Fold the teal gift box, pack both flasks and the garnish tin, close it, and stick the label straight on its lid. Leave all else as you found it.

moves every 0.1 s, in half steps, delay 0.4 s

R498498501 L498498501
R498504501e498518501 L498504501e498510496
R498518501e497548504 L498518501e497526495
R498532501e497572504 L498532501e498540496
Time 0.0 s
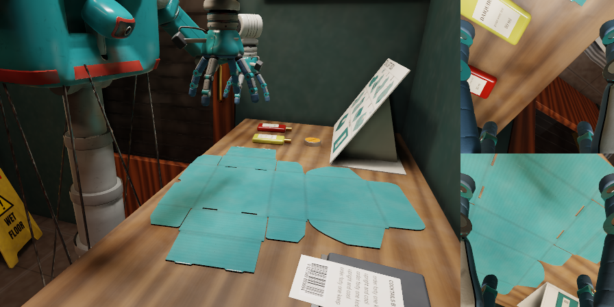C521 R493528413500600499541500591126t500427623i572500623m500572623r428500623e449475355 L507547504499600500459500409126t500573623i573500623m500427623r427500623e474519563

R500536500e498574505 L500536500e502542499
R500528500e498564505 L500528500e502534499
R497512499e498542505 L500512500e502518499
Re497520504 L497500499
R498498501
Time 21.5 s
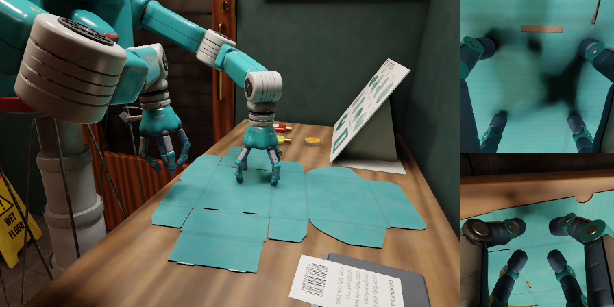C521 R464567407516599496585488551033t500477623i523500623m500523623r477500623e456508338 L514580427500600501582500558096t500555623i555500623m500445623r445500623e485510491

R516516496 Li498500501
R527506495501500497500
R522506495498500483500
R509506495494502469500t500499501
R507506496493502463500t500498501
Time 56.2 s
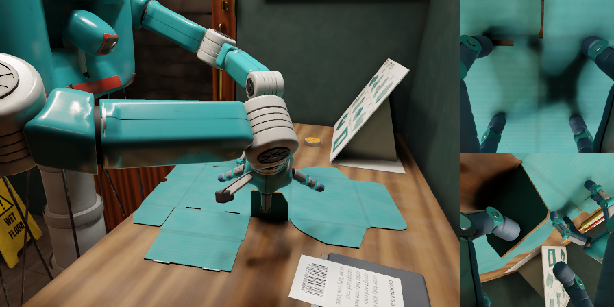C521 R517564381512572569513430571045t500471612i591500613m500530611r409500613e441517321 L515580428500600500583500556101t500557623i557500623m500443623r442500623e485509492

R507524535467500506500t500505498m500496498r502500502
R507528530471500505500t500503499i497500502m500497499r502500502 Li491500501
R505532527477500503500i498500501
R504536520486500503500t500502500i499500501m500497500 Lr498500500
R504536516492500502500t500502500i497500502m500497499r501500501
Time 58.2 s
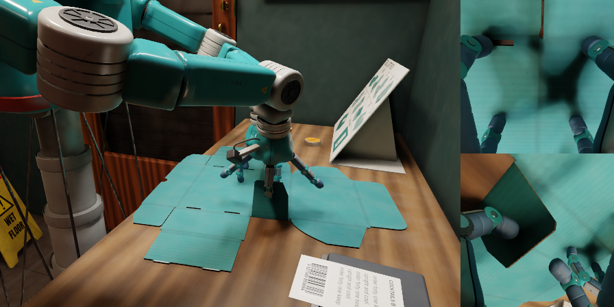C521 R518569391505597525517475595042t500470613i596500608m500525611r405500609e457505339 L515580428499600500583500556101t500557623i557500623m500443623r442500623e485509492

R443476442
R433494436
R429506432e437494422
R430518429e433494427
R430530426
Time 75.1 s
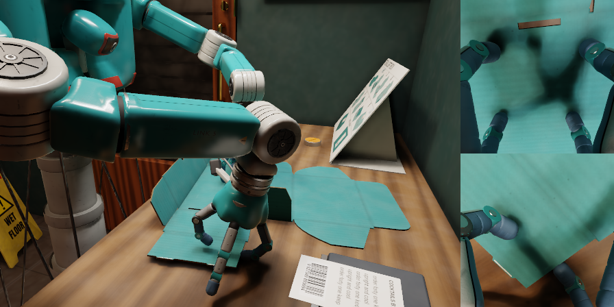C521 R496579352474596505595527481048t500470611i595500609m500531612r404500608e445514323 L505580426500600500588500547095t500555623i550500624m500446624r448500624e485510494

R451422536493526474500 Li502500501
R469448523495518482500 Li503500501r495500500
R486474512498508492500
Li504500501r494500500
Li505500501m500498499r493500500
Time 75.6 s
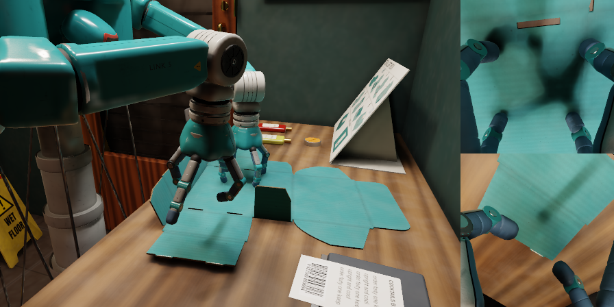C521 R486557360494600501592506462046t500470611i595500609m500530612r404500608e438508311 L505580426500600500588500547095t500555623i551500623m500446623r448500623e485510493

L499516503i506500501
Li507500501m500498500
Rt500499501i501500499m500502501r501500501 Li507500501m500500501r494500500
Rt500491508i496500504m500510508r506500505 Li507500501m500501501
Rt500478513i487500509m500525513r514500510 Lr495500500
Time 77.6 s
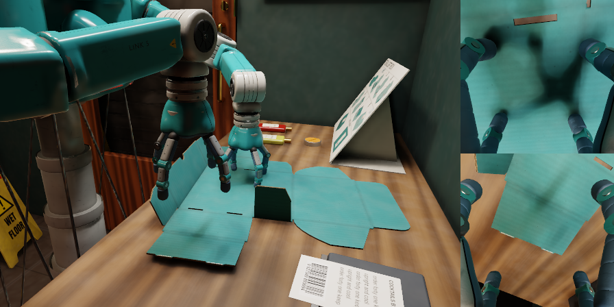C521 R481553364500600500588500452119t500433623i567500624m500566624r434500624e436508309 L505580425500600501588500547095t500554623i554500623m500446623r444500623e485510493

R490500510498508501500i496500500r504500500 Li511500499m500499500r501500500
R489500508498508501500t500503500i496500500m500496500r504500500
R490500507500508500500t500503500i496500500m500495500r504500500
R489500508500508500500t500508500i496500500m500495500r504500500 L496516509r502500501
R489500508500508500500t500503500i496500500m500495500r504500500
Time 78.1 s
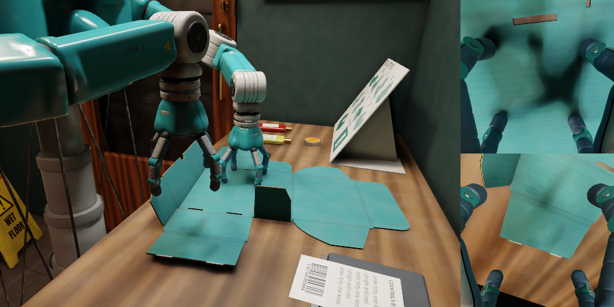C521 R478553366500600500584500445109t500438623i562500624m500561623r439500623e435509309 L505580425500600500588500547095t500554623i554500623m500446623r444500623e485510493

R490500510500508500500t500509500i496500500m500495500r504500500 Li509500500
R490500510500508500500t500501500i496500500m500495500r504500500e502496499 Li508500500
R490500510500508500500t500508500i491500500m500495500r505500500e503492496 Lr503500501
R490500507500508500500i496500500m500495500r505500500 Li507500500
R489500508500508500500t500508500i491500500m500495500r505500500
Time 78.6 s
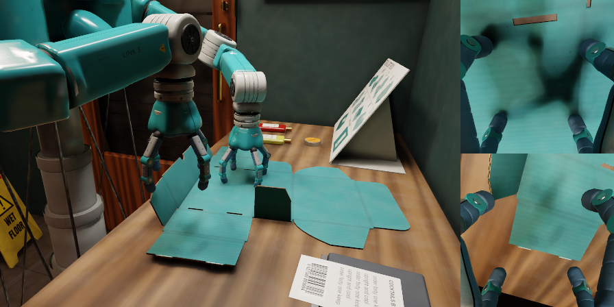C521 R476554368500600500579500439097t500444623i556500623m500554623r444500623e435511310 L505580425500600500588500547096t500554623i557500623m500445623r444500623e485510493

R489500508500506500500i496500500m500495500r505500500 Li506500500
R489500508500506500500t500506500i496500500m500495500r505500500
R490500510500508500500i495500500m500495500r505500500e503498501 Li505500500
R491500509500508500500t500504500m500495500r505500500e504494500 Lr504500500
R490500507500508500500t500504500i495500500m500495500r505500500e501498502 Li504500500
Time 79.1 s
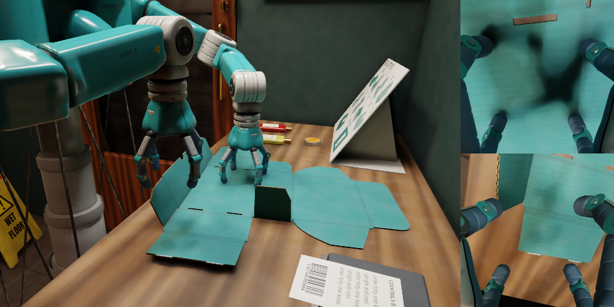C521 R473554370500600500575500433081t500454623i548500623m500548623r450500623e435511310 L505580425500600500588500547096t500554623i557500623m500445623r444500623e485510493

R489500508501508502500t500505500i495500500m500495500r510500500
R489500508501508502500t500505500i495500500m500495500r505500500 Lr505500501
R489500508500508500500t500505500i495500500m500495500r505500500 Li503500500m500501500
R491500509500508500500t500505500i495500500m500495500r505500500
R491500509500508500500t500505500i494500500m500495500r505500500 Li502500501
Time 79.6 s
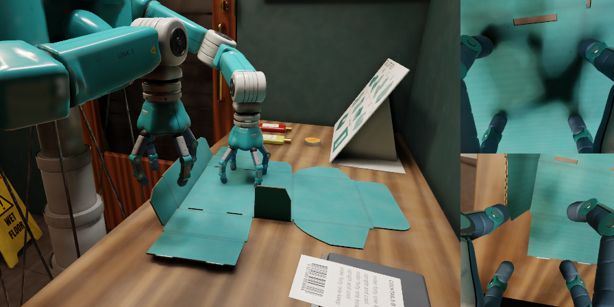C521 R470555372500600500570500428068t500460623i542500623m500541623r457500623e435511310 L505580425500600500588500547096t500554623i557500623m500445623r444500623e485510493

R489500508500508500500t500505500i494500500m500495500r505500500e503498501
R489500508500508500500t500506500i494500500m500495500r505500500e504494500 Li501500501r506500501
R490500507500508500500t500505500i494500500m500495500r505500500
R490500507500508500500t500505500i494500500m500495500r505500500 Li501500501
R489502508498508501500t500505500i494500500m500495500r505500500 Lr507500501
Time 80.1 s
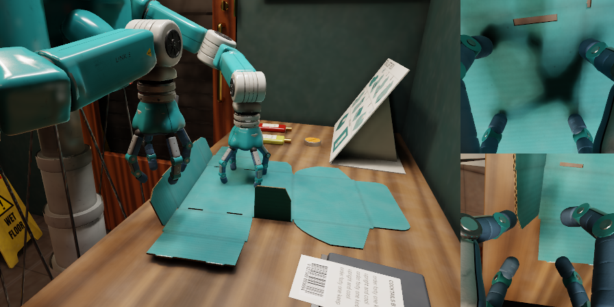C521 R467555375500600500564500423054t500468623i535500624m500534623r465500623e435513311 L505580425500600500588500547096t500554623i557500623m500445623r444500623e485510493

R490500507498506501500i494500500m500495500r505500500 Li500500501
Rt500501500i498500500m500497500
Rt500505498i492500497m500493498r507500498 Li499500501
R501498502t500500499i498500500m500498500r503500500 Lr508500501
Rt500499500i499500500
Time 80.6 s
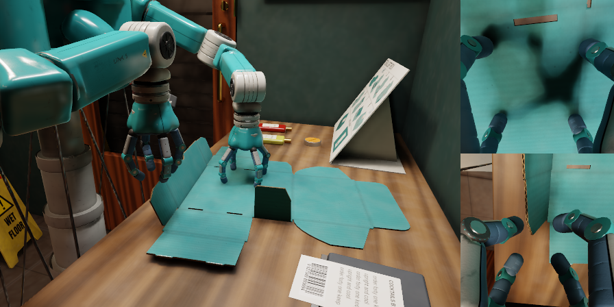C521 R464556377500600500558500419039t500475623i527500624m500528623r472500623e435513312 L505580425500600500588500547096t500554623i557500623m500445623r444500623e485510493

Rt500498501 Li498500501
R500500500 Lr509500501
R500516500
R500532500500498500500t500502500i499500500m500498500r502500500 Li497500501
R500538500t500504499i495500498m500494498r506500498
R500536500t500502500i498500500m500497500r503500500 Lr510500501
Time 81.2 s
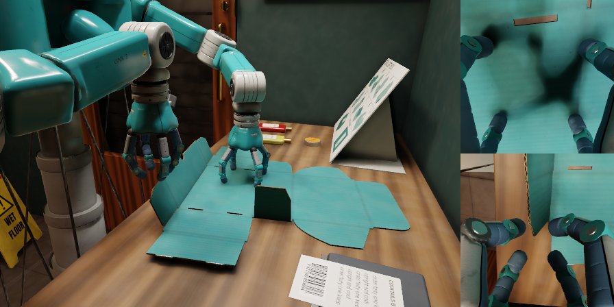C521 R464556377500600500558500418034t500476623i523500623m500524623r477500623e435513312 L505580425500600500588500547096t500554623i557500623m500445623r444500623e485510493

R501534502t500503499i495500498m500495498r505500498 Lm500500501
R500532500t500508497i489500496m500489496r511500496 Li496500502
R500520500i488500495m500489495r512500495
Rt500508497i489500496m500490496r511500496
Rt500506498i492500497m500492497r508500496 Li495500502
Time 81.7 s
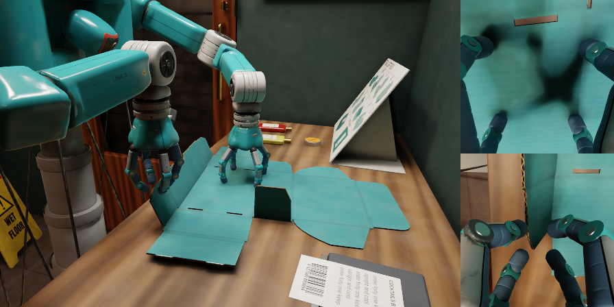C521 R464564377500600500558500419028t500479623i520500622m500520622r480500622e433517312 L505580425500600500588500547096t500554623i556500623m500445623r444500623e485510493

Rt500505498i493500497m500492497r508500496
Rt500506498i492500496m500491496r510500495
Rt500506497i490500495m500491495r512500494 Li495500501r507500501
Rt500506497i489500494m500490495r513500493
R501498502500498500500t500507496i488500493m500489494r514500492 Li494500501m500500499
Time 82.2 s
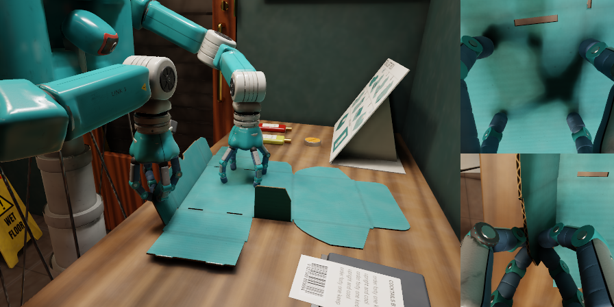C521 R464569377500600500558500419010t500487620i510500619m500511619r489500620e432519313 L505580425500600500588500547096t500554623i556500623m500445624r446500623e485510493

R513494500500482500500t500508496i487500492m500488493r515500491 Lr506500501
R529490498500462500500t500508495i486500491m500488492r516500489
R548490501501434502500t500508495i485500490m500487492r517500489 Li494500501
R557492505501410502500t500508494i484500489m500486491r518500488
R553494514502400499500t500508495i483500489m500486491 Lr506500500
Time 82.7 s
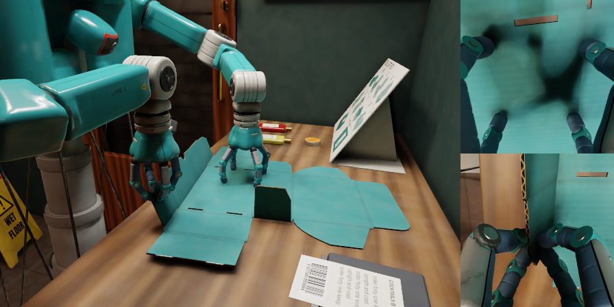C521 R465569377500600499560499420007t500489620i510500619m500509619r489500620e433518313 L505580425500600500588500547096t500554623i556500623m500445623r446500623e485510493

R544496522502398499500t500509495i483500488m500485490r518500488 Li493500501
R533496528500398500500e541468525
R526496531500398500500
R518496538500398500500 Lr506500501
R512496539500398500500
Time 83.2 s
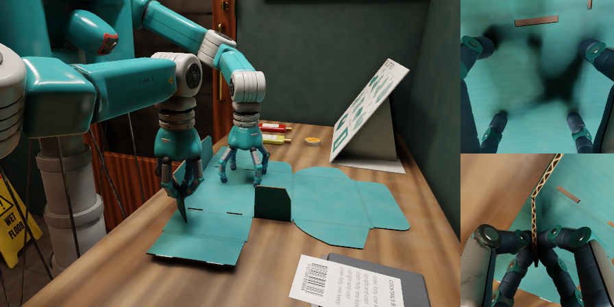C521 R476567378500600500596500471005t500490619i508500618m500508618r491500619e440511315 L505580425500600500588500547096t500554623i556500623m500445623r446500623e485510493

R504496541500398500500
R497498540502398499500t500509494i484500489m500484489 Li493500501
R489498538502398499500
R482498537500398500500
R474498532500398500500
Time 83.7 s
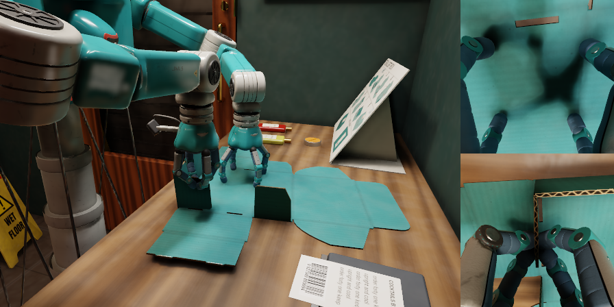C521 R482567388499600500573501568004t500491619i508500619m500508618r491500619e452504325 L505580425500600500588500547096t500554623i555500623m500445623r445500623e485510493

R471500527502402499500e515480515 Li493500502
R481504519502434499500t500506496i483500487 Lm500500501
R494506510502474499500t500504497i481500485r518500488
R506504499502516499500t500503498i480500484m500483488 Li493500502
R516502491502550499500
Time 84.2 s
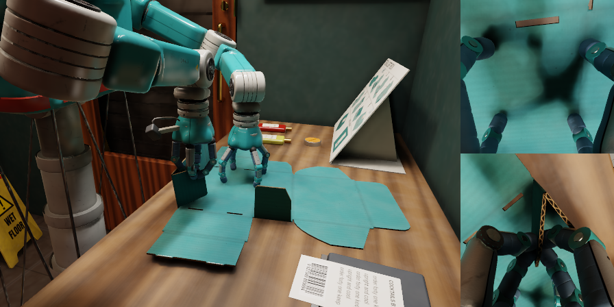C521 R478567396499600499498501600002t500493618i509500620m500508619r491500619e456500330 L505580425500600500588500547096t500554623i555500623m500445623r445500623e485510493

R522502481502578499500m500484488
R523500471502594499500r521500487
R518498463501602502500m500485489r519500488
R512500459501604502500t500504498i485500490m500488491r515500490
R501500461500598500500t500502499i494500497m500495497r506500497
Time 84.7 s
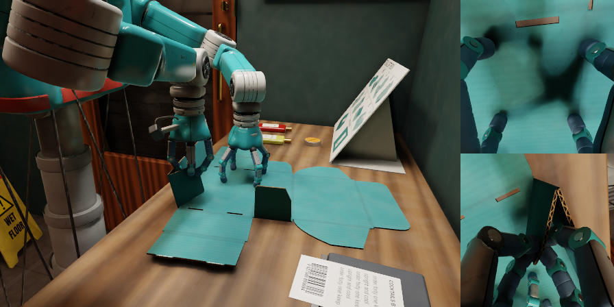C521 R478566397500600499489501599000t500494617i510500620m500508619r489500619e456499331 L505580425499600500588500547096t500554623i555500623m500445623r445500623e485510493

R493498465498586501500t500500499i501500501m500501500r499500500 Lm500499499
R493498479499556503500t500499499i503500500m500502500r497500500
R496498493t500497500i504500500m500503500r496500500
R499478498500506500500t500497500i504500500m500503500r496500500 Li492500501
R500454500r496500500
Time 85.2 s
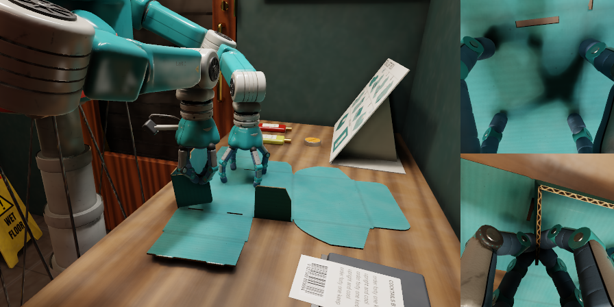C521 R482566388501600500570500571002t500493617i508500619m500508618r491500619e451504324 L505580425499600500588500547096t500554623i555500623m500445623r445500623e485510493

R505448502500500500500t500491503i508500502m500509503r493500502 Lm500501500r506500501
R510460506500498500500t500489504i509500502m500510503r492500503
R516472509500496500500t500487505i511500503m500512504r489500504 Lr506500502
R519482510500494500500m500509502 Lm500500501
R522488511500492500500t500492502i509500501m500509501r491500501
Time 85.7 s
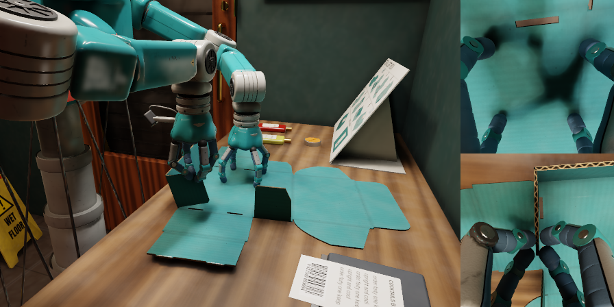C521 R481559385500600500586500552010t500489617i513500620m500512619r486500619e450501321 L505580425500600500588500547097t500554623i555500623m500445623r445500623e485510493

R522490511500492500500t500496501i505500501m500505501r495500501
R516492509t500495500i505500500m500505500r495500500 Lr506500501
R510496506500498500500t500497500
hold
hold
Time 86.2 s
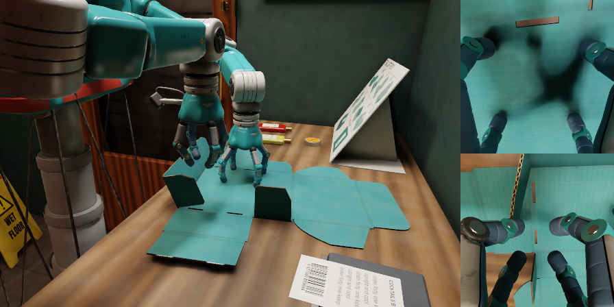C521 R485554388500600500583500556037t500475623i525500623m500525623r475500623e453499323 L505580425500600500588500547096t500554623i555500623m500445623r445500624e485510493

Lr506500500
hold
Rt500497500i503500500m500503500r497500500 L498514505
R512498505 L501486511500494500500
R525498509t500497500i504500500m500504500r496500500e511490517 L505454518500484500500t500499500i494500501m500502499r505500500
R532496512t500496500i505500500m500505500r496500500 L504430520499474498500i501500500m500502500r499500500
R530498513r496500500 L496428522499464498500t500497501i502500500m500502500r499500500
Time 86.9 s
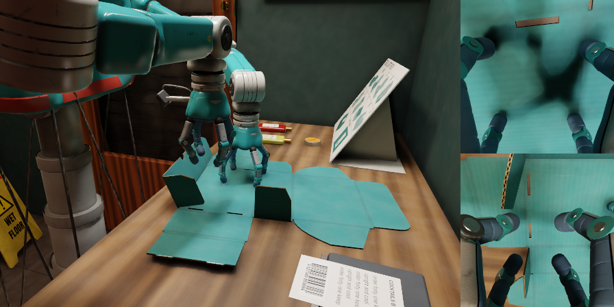C521 R487553389500600500582500557046t500470623i530500623m500530623r470500623e454498325 L505580425500600500588500547096t500554623i555500623m500445623r445500623e485510493

R529498512t500495500i505500500m500506500r495500500 L487440526500446500500i498500500m500504501r503500500
R532498512m500503500 L481452528500430500500t500493500i489500499m500511500r512500499
R533502511t500494500i506500500m500506500r494500500 L473460530500420500500t500496500i498500499m500505500r503500500
R532506512t500497500i504500500m500503500r497500500 L472462531500416500500t500493499i493500499m500509499r508500499
R532514512t500494500i507500500m500507500r493500500 L472464531501416502500t500501500i501500500m500501500r499500500
